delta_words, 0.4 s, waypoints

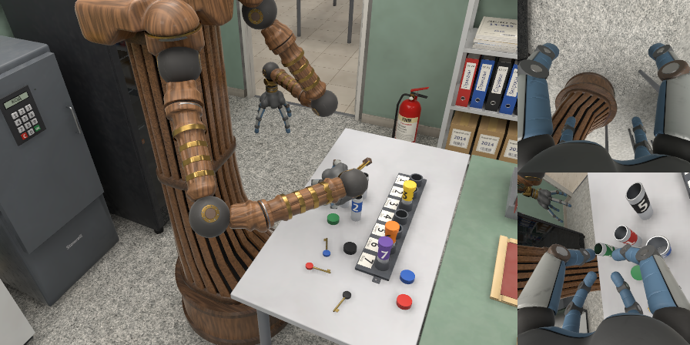R 192 988 1189, -9 64 76, -13 75 -65, 50, tips 0 -35 179, 34 0 179, 0 35 179, -35 0 179. L 0 1186 1952, 0 100 0, 77 0 63, 195, tips 0 110 179, 110 0 179, 0 -110 179, -110 0 179. Base. Camera 1937, -4 61 79, 100 6 0

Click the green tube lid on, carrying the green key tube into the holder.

R right 5 down 30 near 15 tipnear 22 ccw 15 tipright 14 open 1t500500500i500500500m500500500r500500500 L right 0 tipaway 0 B500500500
